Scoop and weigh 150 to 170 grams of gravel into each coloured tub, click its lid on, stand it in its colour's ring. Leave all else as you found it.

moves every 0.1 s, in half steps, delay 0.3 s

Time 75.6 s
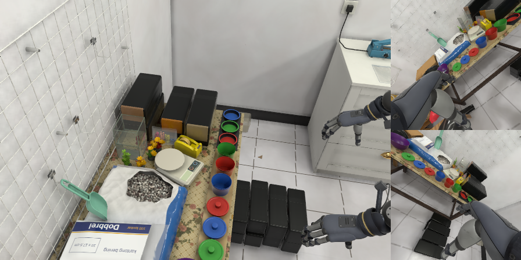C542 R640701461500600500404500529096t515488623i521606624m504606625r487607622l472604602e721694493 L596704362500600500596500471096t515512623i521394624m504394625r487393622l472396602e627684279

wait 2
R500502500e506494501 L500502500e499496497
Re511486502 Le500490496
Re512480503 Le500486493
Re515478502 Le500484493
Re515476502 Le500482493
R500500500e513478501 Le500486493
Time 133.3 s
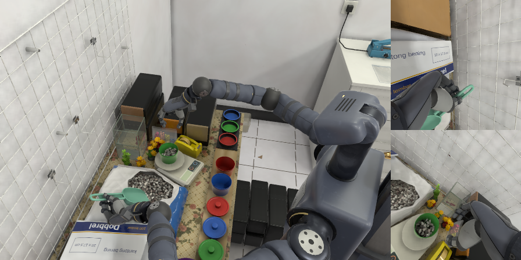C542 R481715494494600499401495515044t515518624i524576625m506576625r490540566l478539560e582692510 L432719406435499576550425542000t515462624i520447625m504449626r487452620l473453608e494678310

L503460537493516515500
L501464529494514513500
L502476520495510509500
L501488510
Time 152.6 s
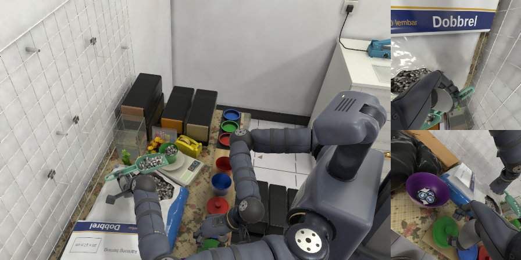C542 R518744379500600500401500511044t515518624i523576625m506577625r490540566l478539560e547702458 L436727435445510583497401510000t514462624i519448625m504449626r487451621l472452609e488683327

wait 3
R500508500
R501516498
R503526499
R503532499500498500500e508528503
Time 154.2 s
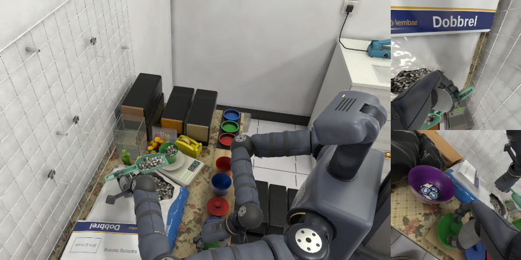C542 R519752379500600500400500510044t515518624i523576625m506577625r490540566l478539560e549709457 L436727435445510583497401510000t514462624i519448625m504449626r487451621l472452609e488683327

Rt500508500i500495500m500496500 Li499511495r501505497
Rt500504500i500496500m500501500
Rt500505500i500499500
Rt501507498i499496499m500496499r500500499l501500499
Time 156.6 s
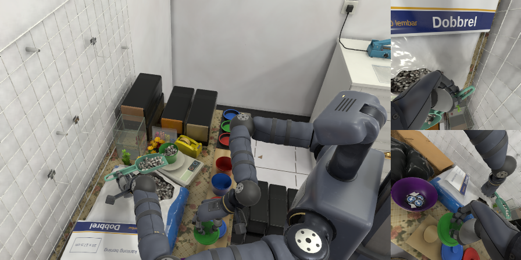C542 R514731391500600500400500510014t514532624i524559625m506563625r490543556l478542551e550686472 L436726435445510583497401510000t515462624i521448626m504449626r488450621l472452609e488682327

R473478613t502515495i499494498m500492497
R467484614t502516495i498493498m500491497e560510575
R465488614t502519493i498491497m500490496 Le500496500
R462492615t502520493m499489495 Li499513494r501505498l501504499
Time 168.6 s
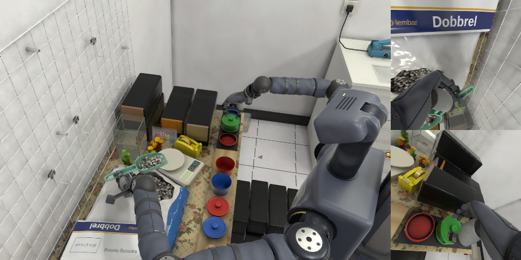C542 R549732530500600500411500545060t515513627i524587628m506587627r490540564l479539558e652687519 L436726435445510583497401510000t516462624i522447625m504449626r488451621l473453608e488682327

R489492418498488499500i500505499
R489494418498490499500
R487496422500490500500
R485502422500490500500
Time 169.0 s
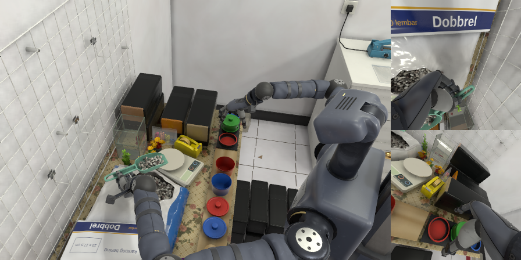C542 R547730512500600500407500538095t515491624i524599626m506603625r490540566l479539559e649687520 L436726435445510583497401510000t516462624i522447625m504449626r488451621l473453608e488682327

R482506426500490500500e459504510 Li498513494
R481508427497490501500
R482508430498490499500
R481512427500490500500
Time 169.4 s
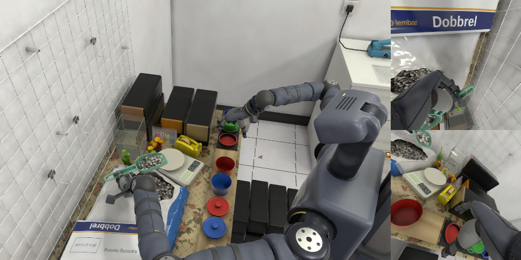C542 R544730496500600501405500531096t515491624i524603625m506603625r490540566l479539559e641689522 L436726435445510583497401510000t516462624i522447625m504449626r488451621l473453608e488682327

R480512429500492500500
R482510430500492500500
R484508438500492500500
R487506449500492500500
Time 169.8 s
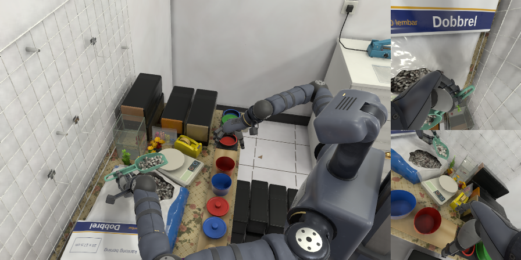C542 R540733481500600500403500524096t515491624i523603625m506603625r490540566l479539559e629692523 L436726435445510583497401510000t516462624i523447625m504449626r488451621l473453608e488682327

R491504469
R496502483
hold
hold
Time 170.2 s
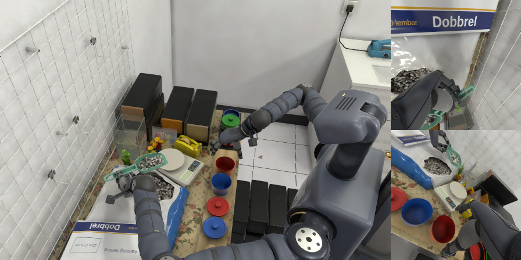C542 R537734470500600501402500519096t515491624i524603625m506603625r490540566l479539559e620694522 L436726435445510583497401510000t516462624i523447625m504449626r488451621l473453608e488682327

R500512500
R501526498
R501540498
R501548498499498502500
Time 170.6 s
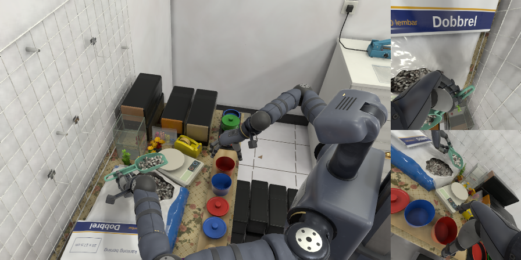C542 R537735469500600500402500519096t515491624i523603625m506603625r490540566l479539559e618695522 L436726435445510583497401510000t516462624i523447625m504449626r488451621l473453608e488682327

R500550500
R500546500500500500500e506512499
R500536500e501508498
R500524500
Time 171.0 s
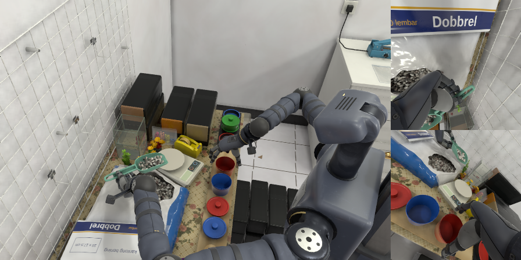C542 R537745469500600500402500518096t515491624i523603625m506603625r490540566l479539559e620700521 L436726435445510583497401510000t516462624i523447625m504449626r488451621l473453608e488682327

R501514498
hold
R500500500
Rt500506500i500495500m500496500
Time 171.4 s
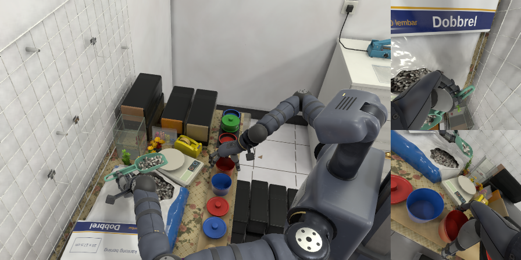C542 R537750469500600500402500519096t515491624i523603625m506603625r490540566l479539559e620701521 L436726435445510583497401510000t516462624i523447625m504449626r488451621l473453608e488682327

Rt500514500i500487500m500488500
Rt500513500i500488500m500488500
Rt500502500i501500500m500499500
Rt500507500i500497500m500496500r500500499l500500499
Rt500502500m500496500r500500499l501500500
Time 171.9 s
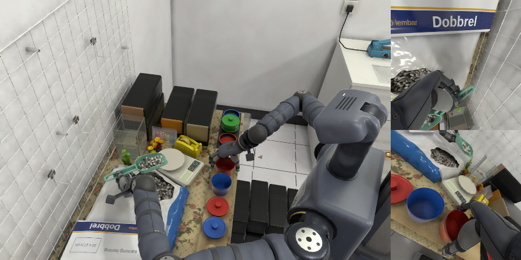C542 R537751469500600500402500519085t515497624i523597626m506598625r490540566l479539559e620702521 L436726435445510583497401510000t516462624i523447625m504449626r488451621l473453608e488682327

Rt500505500i500498500m500498500
Rt500508500i500498500m500497500r500500499l500500499
Rt500513500i500497501m500496500r500500497l500500497
Ri500495501m500495500
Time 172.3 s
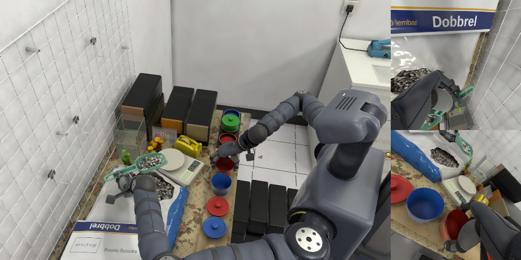C542 R537751469500600500402500519071t515505624i524590625m506591625r490540565l479539559e620702521 L436726435445510583497401510000t516462624i523447625m504449626r488451621l473453608e488682327

Rt500510500i500494500m500494500r500500497l501501497
Rt500509500r500500497
Ri499495500l501501498
R500498500t501507500i499497500m500496500r500500497l500500498
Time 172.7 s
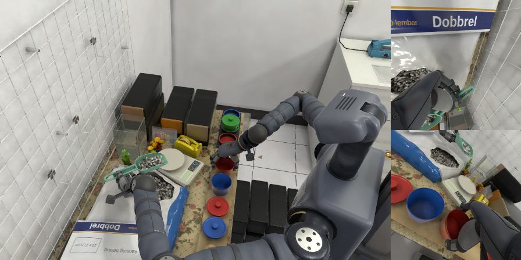C542 R537751469500600500402500519068t515507624i524590626m506591625r490540562l479539556e620702521 L436726435445510583497401510000t516462624i523447625m504449626r488451621l473453608e488682327

R500488500t501506500i499498500m500497500l500500498
R500476500t501505500i500499500r500501499l500501499
R498458499t500505500r500502500
R493442500t500504500l500500501
R476434504r500500501 Lt502472487i497514494l502504498
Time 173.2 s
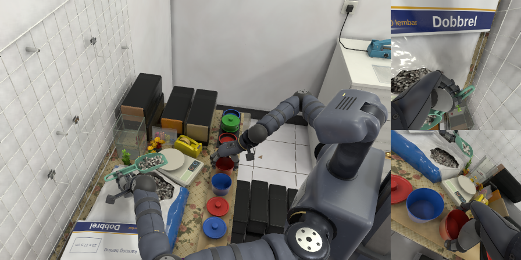C542 R537750469500600500402500519069t515507624i524590625m506591626r490540559l479540553e620701521 L436726435445510583497401510000t516462624i523447625m504449626r488451621l473453608e488682327

R457438509500498500500l500499501
R431454514500496500500r500500501l500500501
R410472517500496500500
R397486519500496500500e428494484
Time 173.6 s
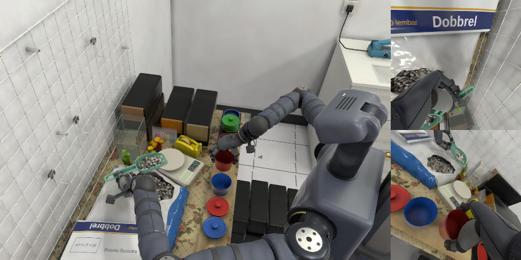C542 R534737469500600500402500519069t516506624i524590625m506591626r490541560l479540554e615696522 L436726435445510583497401510000t516462624i521447625m504449626r488451620l473453608e488682327

R391494520500494500500e425494480
R389500521499494502500e426496475
R389506521501496503500
R391508520502496501500
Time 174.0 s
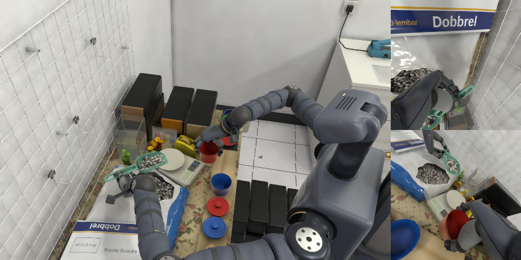C542 R514731473501600500401501515069t516506624i524590625m506591626r490541560l478540555e599694518 L436726435445510583497401510000t516462624i520447625m504449626r488452620l473454608e488682327

R401514519502496501500 Lm500508496r501503498l501502499
R422524515501496503500
R443534512
R467538508
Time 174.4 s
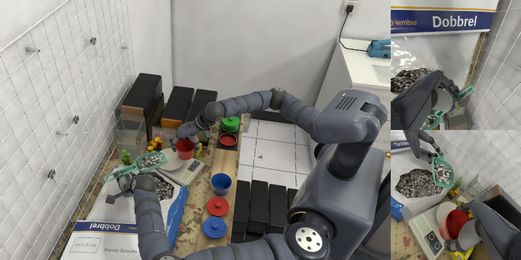C542 R491733477501600500401501511069t516506624i524590625m506591626r490541560l478540555e584695511 L436726435445510583497401510000t516462624i520447625m504449626r488452620l473454608e488682327

R483534504 Lm502507496r500502499l500502499
R494524501
R500516500
R502508501
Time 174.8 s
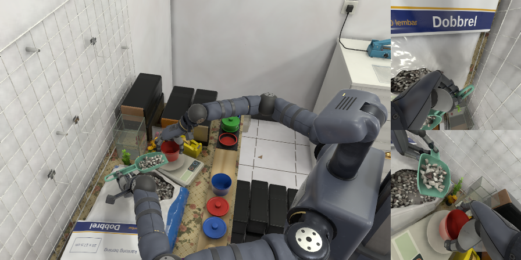C542 R480738479501600500401501510069t516506624i524590625m506591626r490541560l478540555e579697507 L436726435445510583497401510000t515461624i520447625m503449625r489451620l473454608e488682327

hold
hold
Rt499504500m500498499r500500501
Rt499503500m500498500
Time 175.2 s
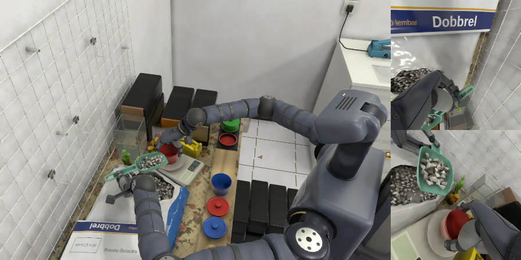C542 R479742479500600500401500510069t516506624i524590625m506591626r490541560l478540555e579699506 L436726435445510583497401510000t516461624i520447625m505449626r488451620l473453608e488682327

Rt500501500i500499500m500499500r499500500
Rt500499500i500501500m500501500r500500499
Rt501498500i500503500m500502500
Rt500497500i500504500m500504500
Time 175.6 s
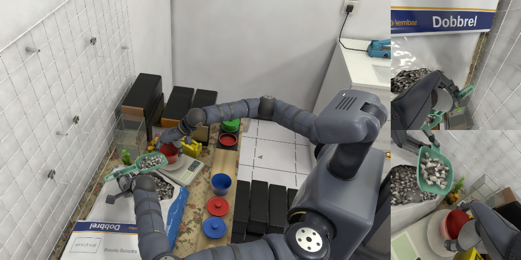C542 R479742479500600500401500510070t515506624i524590625m506592625r490541561l478540555e579699506 L436726435445510583497401510000t516461624i520447625m505449626r488451620l473453608e488682327

Rt500495500i500505500m500505500
Rt500488500i500507500m500510500r500500502l500500502
Rm500506500r500498503
Rt500493500i500504500r500498503
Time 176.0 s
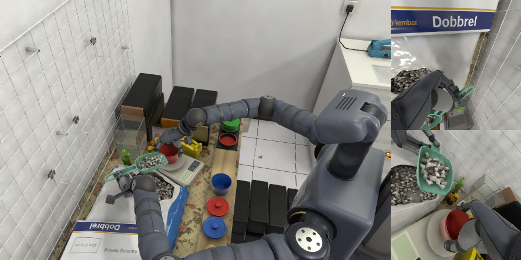C542 R479742479500600500401500510075t515504624i524594625m506594625r490541560l478540555e579699506 L436726435445510583497401510000t516461624i520447625m505449626r488451620l473453608e488682327

Rr500499503l500500502
R500498500
R500488500
R500476500r500501501l501499502
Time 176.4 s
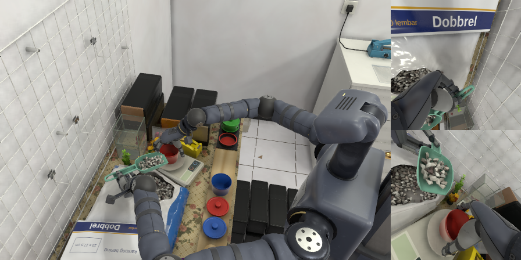C542 R479742479500600500401500510094t515492624i524601625m506601625r490540563l478540557e579699506 L436726435445510583497401510000t516461624i520447625m505449626r488451620l473453608e488682327

R500458500e498476503
R502442501t500504500i500495500m500496500e495464504
R503434511t500511500i500488500m500488500
R505436522499502502500t500511500i500488500m500488500
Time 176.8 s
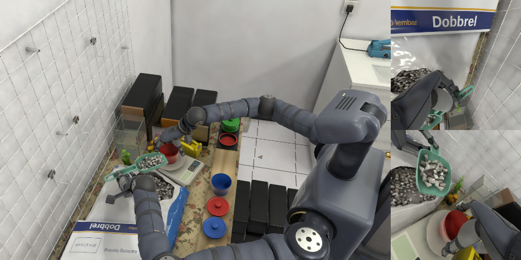C542 R479740479500600500401500510094t515492624i524601625m506601625r490540565l478540558e578698507 L436726435445510583497401510000t516461624i520447625m505449626r488451620l473453608e488682327

R506440539500504504500t500510500i500489500m500488500
R508442552499506506500t500511500i500488500m500488500
R508448552499506506500t500511500i500489500m500488500
R507458542499504506500t500510500i500495500m500495500
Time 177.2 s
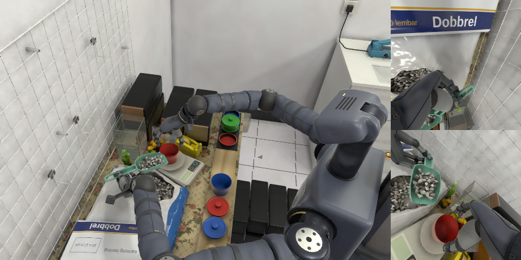C542 R480727482499600500401499511074t515502625i524590625m506591625r491541566l479539560e579691508 L436726435445510583497401510000t516461624i520447625m505449626r488451620l473453608e488682327

R505474526t500502500i500497500m500496500
R502488513t500503500
Rt500500499i500498500
Rt500506499i499496499m500496499r500500499l500500498
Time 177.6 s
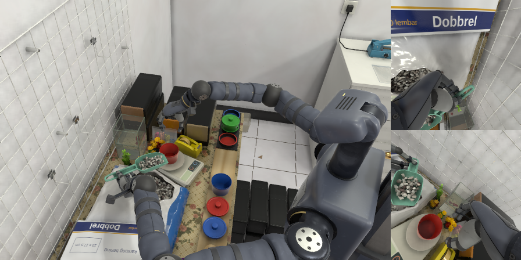C542 R481716492495600499401495514049t515514625i524578625m506579625r491541566l479539560e583688511 L436726435445510583497401510000t516461624i520447625m505449626r488451620l473453608e488682327

Rt500501500i500499500m500499500r499500500l500499500
R502500501l500500501
Rr500500501l500500501 L499500497501502498500
Ri500501500m500501500 L491506488500506500500
L479512473500510500500
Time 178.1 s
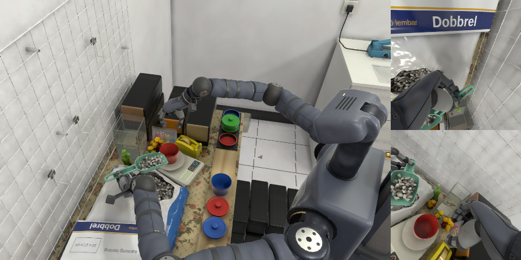C542 R481715493494600499401495515041t515518624i523575625m506575625r490540565l479539559e583687511 L436726435445510583497401510000t516461624i520447625m505449626r488451620l473453608e488682327

L461522457497518501500
L452526449497524505500
L451518461496522514500
L458506484494516525500
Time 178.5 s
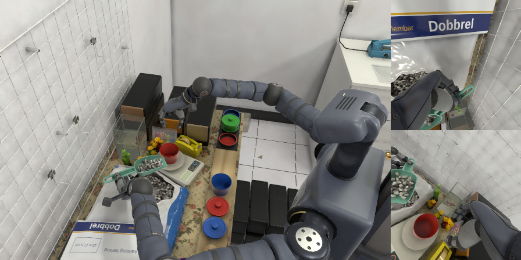C542 R481715494494600499401495515044t515517625i524576625m506576625r490540566l479539560e583687511 L434728433448510585498401510000t516461624i520447625m505449626r488451620l473453608e489682325

L467496503493512531500
L475494513493508531500
L485494512494506525500
L492494509495504516500
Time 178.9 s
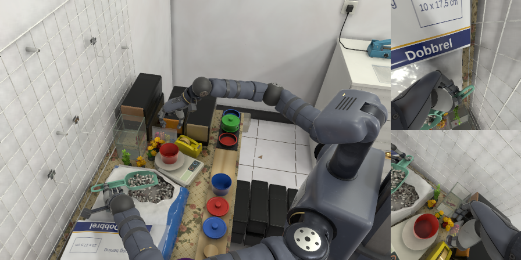C542 R481715493494600499401495515045t515517625i524576625m506576625r490540566l479539560e583687511 L425732425461508592510401513000t516461624i520447625m505449626r488451620l473453608e490685321

L496496502497502508500
L505498503t501473488m500508496r500502499l501504498
L536500506
L558500510
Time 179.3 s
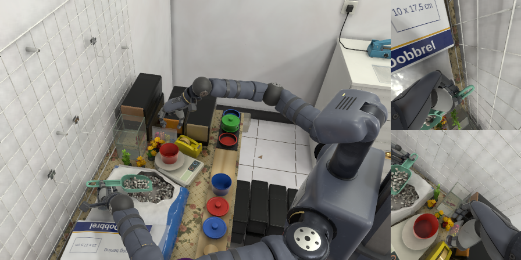C542 R481715493494600499401495515045t515517625i524576625m506576625r490540566l479539560e583687511 L421730428464506593529406517000t516461624i520447625m505449626r488451620l473453608e489685324

Re502500501 L515498502e501492498
Re500502500 L458498493e497488517
L451498491e495490516
Re502494501
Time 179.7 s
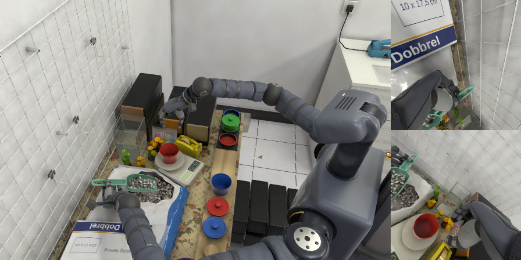C542 R481715493494600499401495515045t515517625i524576625m506576625r490540566l479539560e583687511 L427730429464506593530406517000t515461624i520447625m505449626r488451620l473453608e490686322

L498498499
hold
hold
hold
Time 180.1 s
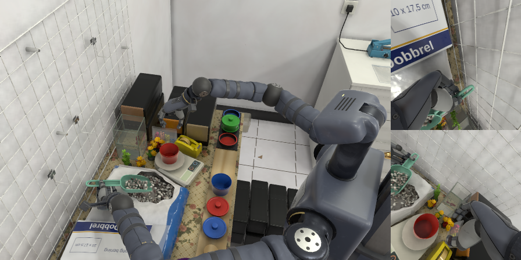C542 R481715493495600499401495515045t515517625i524576625m506576625r490540566l479539560e583687511 L421731428464506593530406517000t515461624i520447625m505449626r488451620l473453608e489684324

hold
L503498499
hold
L504500498502498497500
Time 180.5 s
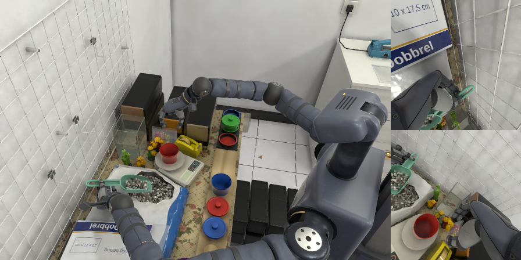C542 R481715493494600499401495515045t515517625i524576625m506576625r490540566l479539560e583687511 L421730428464506593530406517000t515461624i520447625m505449626r488451620l473453608e489683325

L509502494503496492500
L517506487504492486500
L529508480506488478500
L538508476508486472500
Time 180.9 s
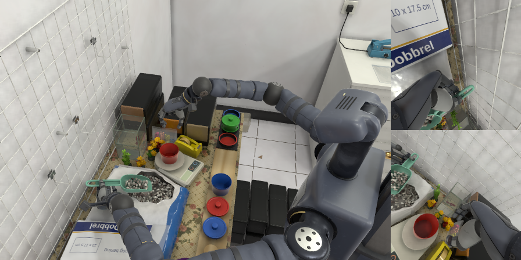C542 R481715493494600499401495515045t515517625i524576625m506576625r490540566l479539560e583687511 L421730428464506593529406517000t515461624i520447625m505449626r488451620l473453608e489683324

L542508477510486469500
L544504490508486472500
L540494508505486480500
L533480534505488489500
